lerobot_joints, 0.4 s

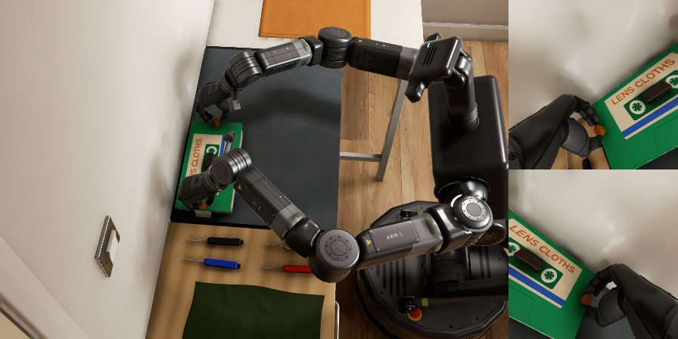R joints 106 17 -67 63 54 -84 40, 734 -108 68, -5 -3 -100, 100 0 -5, 22, tips 14 26 124, 24 63 126, 6 63 125, -10 43 57, -22 41 52. L joints 116 28 -87 68 71 -72 43, 732 165 69, -4 0 -100, -100 0 4, 22, tips 14 -27 124, 24 -64 126, 7 -64 126, -10 -43 57, -22 -42 51. Torso joints 102. Base. Camera 462 919 1399, 9 -54 -84, -99 -11 -4
{"right_j1.pos": 105.8, "right_j2.pos": 17.1, "right_j3.pos": -66.9, "right_j4.pos": 63.1, "right_j5.pos": 54.1, "right_j6.pos": -84.4, "right_j7.pos": 40.0, "right_grip.pos": 23, "right_thumb_x.pos": 13.8, "right_thumb_y.pos": 26.5, "right_thumb_z.pos": 124.4, "right_index_x.pos": 24.3, "right_index_y.pos": 62.9, "right_index_z.pos": 125.8, "right_middle_x.pos": 5.8, "right_middle_y.pos": 63.4, "right_middle_z.pos": 125.0, "right_ring_x.pos": -10.3, "right_ring_y.pos": 42.5, "right_ring_z.pos": 56.6, "right_little_x.pos": -21.9, "right_little_y.pos": 41.1, "right_little_z.pos": 51.6, "left_j1.pos": 115.9, "left_j2.pos": 28.0, "left_j3.pos": -87.2, "left_j4.pos": 68.0, "left_j5.pos": 71.4, "left_j6.pos": -72.4, "left_j7.pos": 42.6, "left_grip.pos": 23, "left_thumb_x.pos": 14.2, "left_thumb_y.pos": -27.1, "left_thumb_z.pos": 124.4, "left_index_x.pos": 23.8, "left_index_y.pos": -64.4, "left_index_z.pos": 125.6, "left_middle_x.pos": 6.9, "left_middle_y.pos": -64.0, "left_middle_z.pos": 125.8, "left_ring_x.pos": -10.5, "left_ring_y.pos": -42.6, "left_ring_z.pos": 56.6, "left_little_x.pos": -22.2, "left_little_y.pos": -41.7, "left_little_z.pos": 51.1, "t1.pos": 102.4, "forward.pos": 0.0, "left.pos": 0.0, "turn_left.pos": 0.0}

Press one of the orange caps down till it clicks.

{"right_j1.pos": 105.0, "right_j2.pos": 19.6, "right_j3.pos": -67.9, "right_j4.pos": 67.6, "right_j5.pos": 49.4, "right_j6.pos": -77.5, "right_j7.pos": 43.9, "right_grip.pos": 31, "right_thumb_x.pos": 14.8, "right_thumb_y.pos": 24.5, "right_thumb_z.pos": 124.3, "right_index_x.pos": 24.3, "right_index_y.pos": 69.8, "right_index_z.pos": 125.1, "right_middle_x.pos": 5.8, "right_middle_y.pos": 68.7, "right_middle_z.pos": 125.1, "right_ring_x.pos": -10.2, "right_ring_y.pos": 42.4, "right_ring_z.pos": 63.5, "right_little_x.pos": -21.4, "right_little_y.pos": 39.4, "right_little_z.pos": 57.2, "left_j1.pos": 116.2, "left_j2.pos": 29.3, "left_j3.pos": -89.4, "left_j4.pos": 71.3, "left_j5.pos": 65.1, "left_j6.pos": -66.2, "left_j7.pos": 48.0, "left_grip.pos": 32, "left_thumb_x.pos": 15.1, "left_thumb_y.pos": -23.8, "left_thumb_z.pos": 124.4, "left_index_x.pos": 23.7, "left_index_y.pos": -69.8, "left_index_z.pos": 125.6, "left_middle_x.pos": 6.9, "left_middle_y.pos": -70.0, "left_middle_z.pos": 125.8, "left_ring_x.pos": -10.5, "left_ring_y.pos": -40.6, "left_ring_z.pos": 63.6, "left_little_x.pos": -22.2, "left_little_y.pos": -40.4, "left_little_z.pos": 56.7, "t1.pos": 102.7, "forward.pos": 0.0, "left.pos": -0.1, "turn_left.pos": 0.0}
